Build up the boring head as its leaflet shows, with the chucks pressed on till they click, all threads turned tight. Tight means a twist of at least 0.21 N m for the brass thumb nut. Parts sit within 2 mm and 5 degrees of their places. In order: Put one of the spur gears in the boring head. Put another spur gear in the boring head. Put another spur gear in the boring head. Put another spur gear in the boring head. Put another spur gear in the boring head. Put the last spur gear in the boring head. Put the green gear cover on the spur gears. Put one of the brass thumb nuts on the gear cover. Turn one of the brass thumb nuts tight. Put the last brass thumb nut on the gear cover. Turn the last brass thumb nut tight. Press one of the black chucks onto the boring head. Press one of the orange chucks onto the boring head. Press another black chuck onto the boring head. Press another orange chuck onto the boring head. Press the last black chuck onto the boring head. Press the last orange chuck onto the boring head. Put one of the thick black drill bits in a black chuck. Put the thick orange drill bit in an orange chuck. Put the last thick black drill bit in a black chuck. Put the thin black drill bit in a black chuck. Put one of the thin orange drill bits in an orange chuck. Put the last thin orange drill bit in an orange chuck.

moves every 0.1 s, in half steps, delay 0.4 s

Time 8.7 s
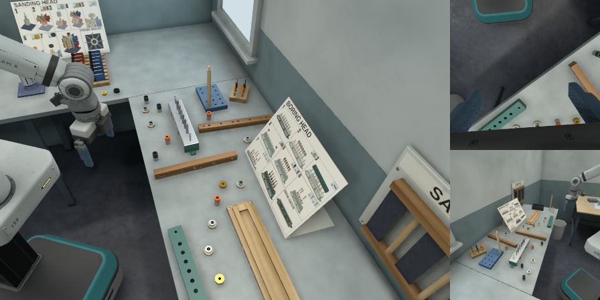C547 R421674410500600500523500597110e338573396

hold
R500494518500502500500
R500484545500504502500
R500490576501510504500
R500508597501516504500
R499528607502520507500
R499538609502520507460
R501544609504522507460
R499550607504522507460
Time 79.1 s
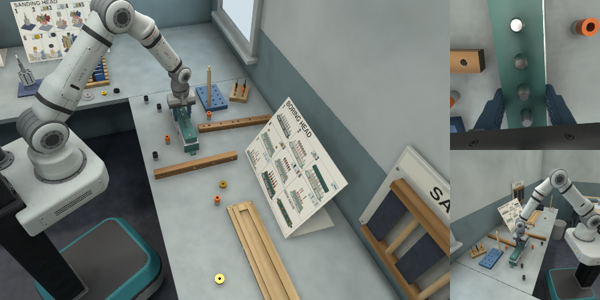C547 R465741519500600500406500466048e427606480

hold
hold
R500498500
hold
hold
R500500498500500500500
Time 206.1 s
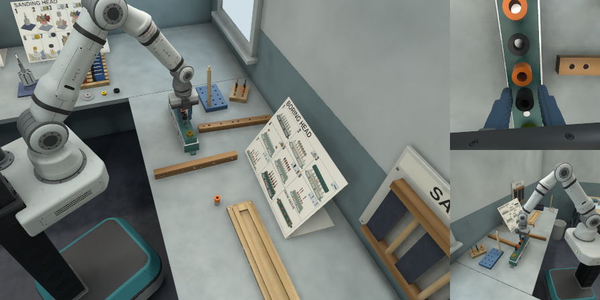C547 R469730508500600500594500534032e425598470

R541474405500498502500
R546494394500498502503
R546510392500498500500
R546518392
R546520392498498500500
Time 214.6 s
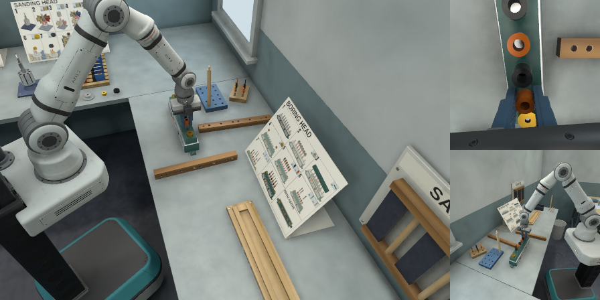C547 R472731500500600500594500534020e427598466

hold
R499488498
R498464500
R508440494500502500500
R520426486500508500500
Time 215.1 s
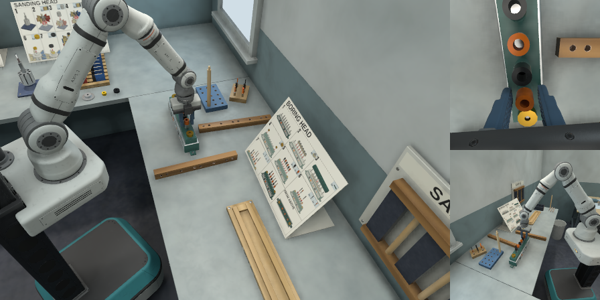C547 R472730500500600500594500534032e426597466

R535420475500512500489
R547418468500516500500
R552422465500516500500
R550432465500516502500
R544452469500512502500
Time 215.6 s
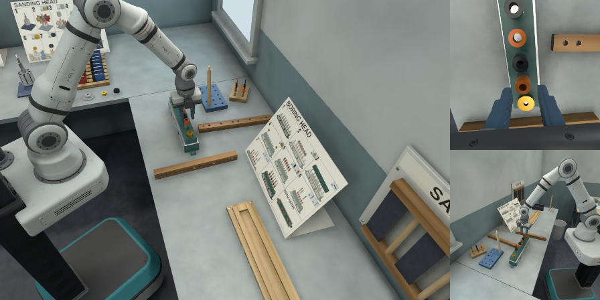C547 R475717498500600500595500531032e421591460

R537474476500510500500
R524492485
R510500492
R502500499
hold
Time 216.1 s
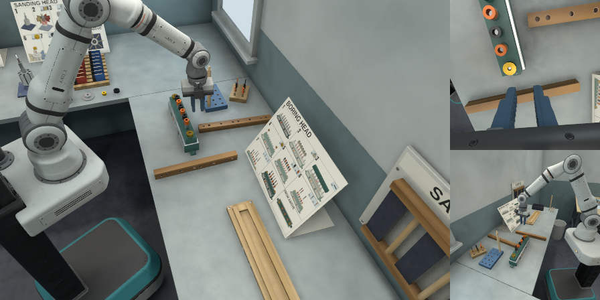C547 R486701490500600500598500519021e420588452

hold
B500500504
B501500517
B502500537
R498500501 B502500559
R497500503 B502501576
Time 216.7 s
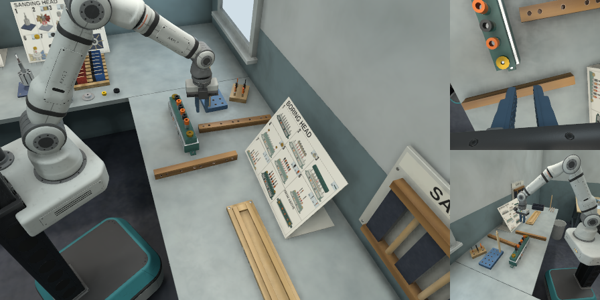C547 R488701488500600500598500517021e421588452

B502502587
B503503589
R500500502 B503505582
B503506566
R500500500 B502508545
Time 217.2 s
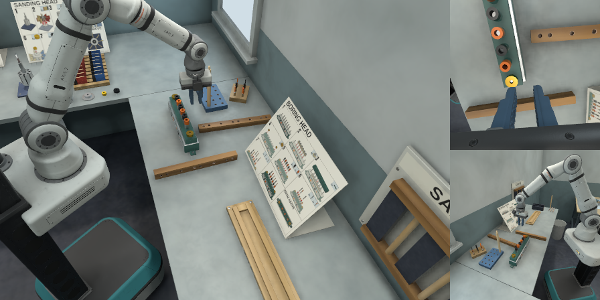C547 R477700508500600500594500533021e417588460

B503509524
R503500497 B510510513
R502500499 B519510509
B529509500
B536508492
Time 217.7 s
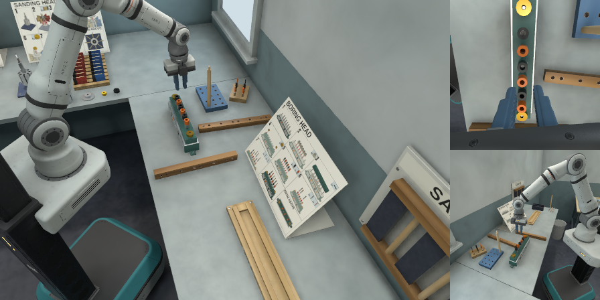C547 R465700522500600500589500545021e411588468

B542507490
B546507491
B547506491
B547506490
B544506490
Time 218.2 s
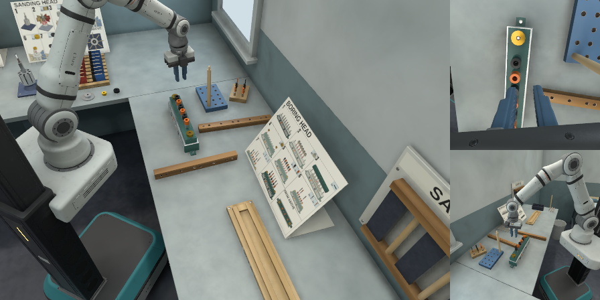C547 R465700541500600500587500550021e414588484

B538506489
B531506488
R499498496 B523506486
B513506485
hold
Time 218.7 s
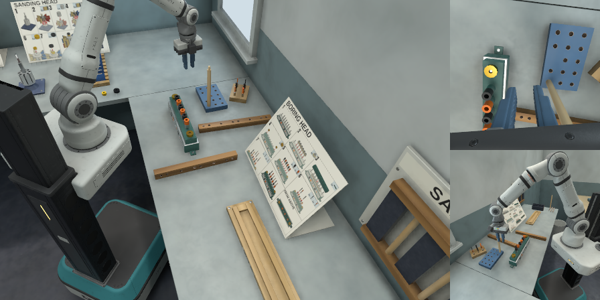C547 R471701564500600500585500552021e422588505

hold
hold
hold
hold
hold
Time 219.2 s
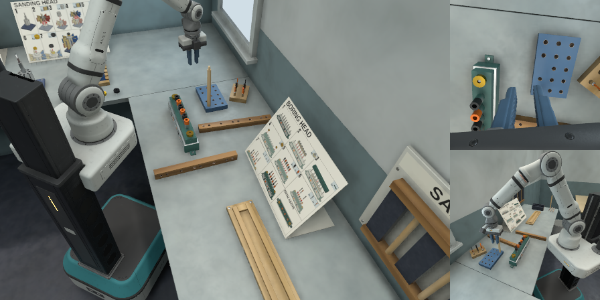C547 R475700568500600500586500551021e425588510

hold
hold
R521486507500502500500 B500500500
R542476514500504500500
R570494525500506500500
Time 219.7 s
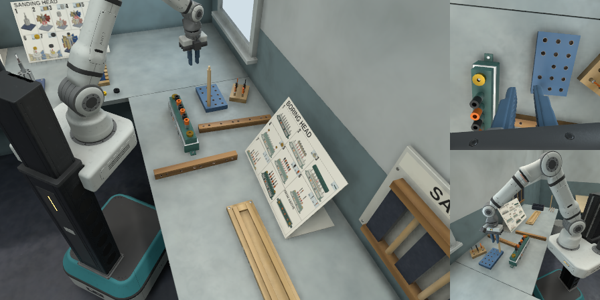C547 R475700568500600500586500551021e425588510

R585524531500508500500
R591546532500510500500
R588554529500510500500
R584560528500510500500
R583564530500510498500
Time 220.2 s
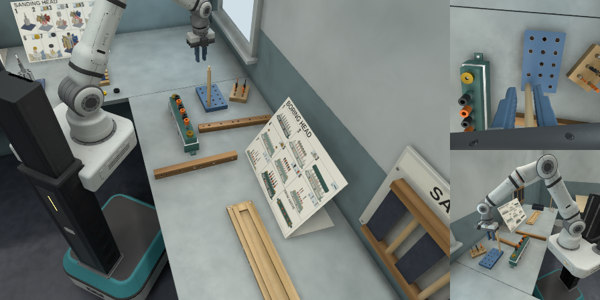C547 R487700572500600500588500547021e432594514

R583566530500510498500
R582564528500510498500
R578560527500508498500
R568556524500508498500
R549544518
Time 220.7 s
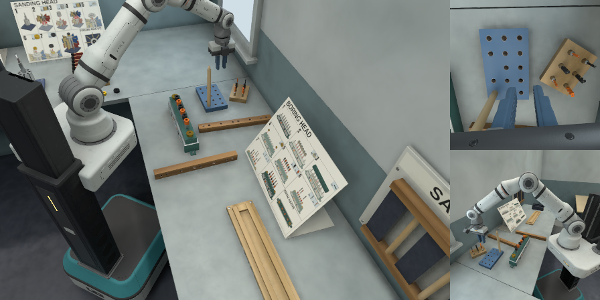C547 R509715579499600500592501539021e449612524

R533532510
R515516506
R503506503500502500500
R500500502
hold
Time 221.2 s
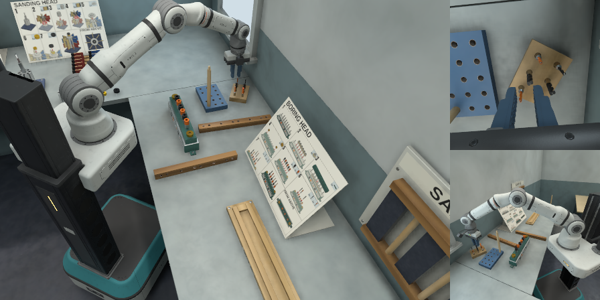C547 R524728584500600500594500534021e459632529

R500502498
R499520496
R499540496
R499556496
R500558498
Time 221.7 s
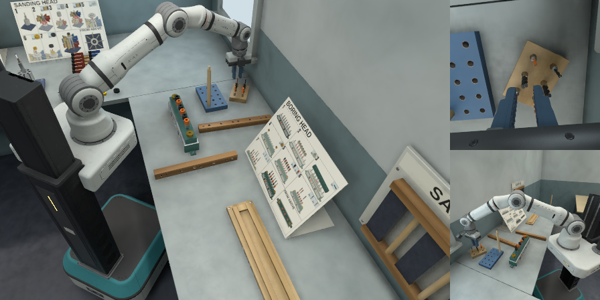C547 R525729584500600500594500533021e460633529

R500550500
R500540500
R500530500
R498522500
R500510500
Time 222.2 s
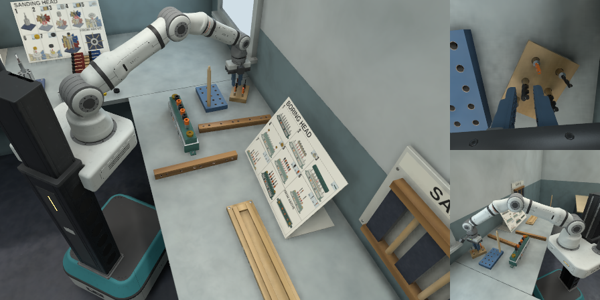C547 R525741583500600500594500533021e462639530

hold
hold
R500500500502498500479
hold
R500498500500500500500
